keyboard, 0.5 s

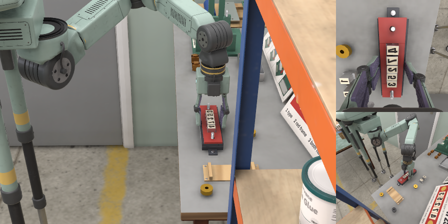R 112 781 1174, 0 100 0, -100 0 -1, 53. Camera 1601, 0 54 84, 100 1 0

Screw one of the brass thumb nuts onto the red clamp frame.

> d1 r16 z5
